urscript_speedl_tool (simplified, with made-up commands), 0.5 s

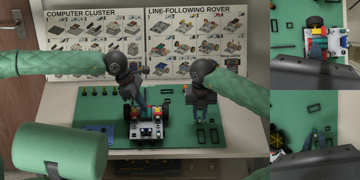R 190 1147 1233, 0 100 1, 100 0 -2, 22. L -18 1116 1263, 45 88 -13, -28 0 -96, 0. Camera 1190, -3 64 77, 100 4 0

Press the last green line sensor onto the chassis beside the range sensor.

right: speedl(in_tool([-0.001, 0.000, 0.018, 0.00, 0.00, 0.00]), a=5)
right: rq_move(204)
left: speedl(in_tool([0.000, 0.000, 0.000, 0.00, 0.00, 0.00]), a=5)
left: rq_move(255)
